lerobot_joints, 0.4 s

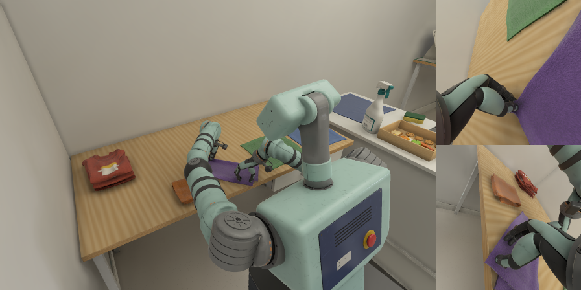R joints 46 35 -24 127 78 -111 55, 481 -89 802, 1 1 -100, 76 65 2, 31, tips 12 18 104, 18 62 105, 4 62 105. L joints 100 12 -65 37 89 -72 14, 695 -57 806, 4 27 -96, -64 75 18, 0, tips 13 -31 105, 18 -43 105, 4 -39 106. Torso joints 130. Base. Camera -162 439 1523, 71 -44 -55, -55 -83 -4
{"right_j1.pos": 46.0, "right_j2.pos": 34.6, "right_j3.pos": -24.1, "right_j4.pos": 127.0, "right_j5.pos": 78.0, "right_j6.pos": -111.2, "right_j7.pos": 54.9, "right_grip.pos": 39, "right_thumb_x.pos": 12.3, "right_thumb_y.pos": 17.7, "right_thumb_z.pos": 104.2, "right_index_x.pos": 17.9, "right_index_y.pos": 61.8, "right_index_z.pos": 105.4, "right_middle_x.pos": 3.7, "right_middle_y.pos": 61.7, "right_middle_z.pos": 105.5, "left_j1.pos": 100.4, "left_j2.pos": 11.5, "left_j3.pos": -64.7, "left_j4.pos": 37.4, "left_j5.pos": 89.0, "left_j6.pos": -72.4, "left_j7.pos": 13.6, "left_grip.pos": 0, "left_thumb_x.pos": 13.3, "left_thumb_y.pos": -31.4, "left_thumb_z.pos": 104.7, "left_index_x.pos": 17.5, "left_index_y.pos": -42.7, "left_index_z.pos": 105.5, "left_middle_x.pos": 3.7, "left_middle_y.pos": -39.2, "left_middle_z.pos": 105.6, "t1.pos": 130.3, "forward.pos": 0.0, "left.pos": 0.0, "turn_left.pos": 0.0}

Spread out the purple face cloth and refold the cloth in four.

{"right_j1.pos": 45.4, "right_j2.pos": 34.4, "right_j3.pos": -24.2, "right_j4.pos": 126.8, "right_j5.pos": 77.1, "right_j6.pos": -110.5, "right_j7.pos": 54.0, "right_grip.pos": 40, "right_thumb_x.pos": 12.4, "right_thumb_y.pos": 17.4, "right_thumb_z.pos": 104.2, "right_index_x.pos": 17.9, "right_index_y.pos": 62.1, "right_index_z.pos": 105.7, "right_middle_x.pos": 3.7, "right_middle_y.pos": 62.2, "right_middle_z.pos": 105.5, "left_j1.pos": 100.4, "left_j2.pos": 11.5, "left_j3.pos": -64.7, "left_j4.pos": 37.4, "left_j5.pos": 89.0, "left_j6.pos": -72.4, "left_j7.pos": 13.5, "left_grip.pos": 0, "left_thumb_x.pos": 17.6, "left_thumb_y.pos": -66.2, "left_thumb_z.pos": 84.8, "left_index_x.pos": 15.6, "left_index_y.pos": -19.7, "left_index_z.pos": 92.4, "left_middle_x.pos": 4.6, "left_middle_y.pos": -27.2, "left_middle_z.pos": 97.8, "t1.pos": 130.3, "forward.pos": 0.0, "left.pos": 0.0, "turn_left.pos": 0.0}
